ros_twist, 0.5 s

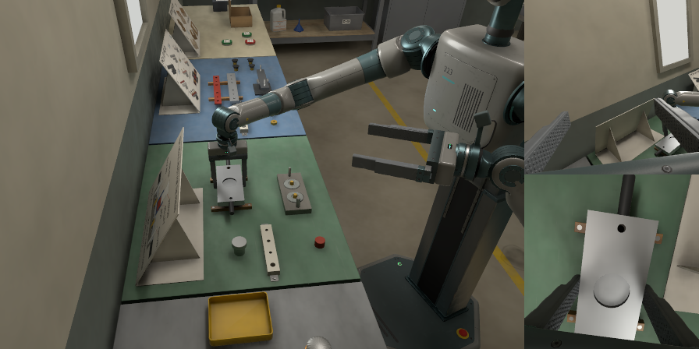R 701 -356 900, 0 0 -100, 95 -31 0, 90. L 587 184 1362, 66 -74 -7, -75 -66 -5, 128. Base. Camera 1071 744 1829, -33 -72 -61, -91 41 0

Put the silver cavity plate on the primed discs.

right_twist: {linear: {x: -0.044, y: 0.020, z: 0.042}, angular: {x: 0.00, y: 0.00, z: -0.65}}
right_gripper: {position: 0.080}
left_twist: {linear: {x: -0.001, y: 0.000, z: 0.001}, angular: {x: 0.00, y: 0.00, z: 0.00}}
left_gripper: {position: 0.128}
cmd_vel: {linear: {x: 0.000, y: 0.000}, angular: {z: 0.000}}
